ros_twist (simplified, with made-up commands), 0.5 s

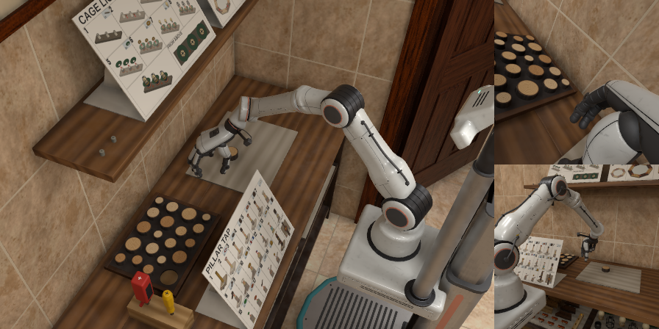R 755 -38 91, -2 11 -99, 84 55 4, 65, tips 21 23 176, 34 109 178, 9 110 178, -14 58 93, -31 56 84. Base. Camera 87 1050 1523, 29 -61 -74, -90 -44 1

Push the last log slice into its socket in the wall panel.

twist: {linear: {x: 0.007, y: -0.230, z: -0.007}, angular: {x: 0.09, y: 0.04, z: -0.37}}
gripper: {position: 0.066}
thumb: {thumb_x: 0.000, thumb_y: 0.000, thumb_z: 0.000}
index: {index_x: 0.000, index_y: 0.000, index_z: 0.000}
middle: {middle_x: 0.000, middle_y: 0.000, middle_z: 0.000}
ring: {ring_x: 0.000, ring_y: -0.002, ring_z: 0.003}
little: {little_x: 0.001, little_y: -0.002, little_z: 0.001}
cmd_vel: {linear: {x: 0.000, y: 0.000}, angular: {z: 0.000}}
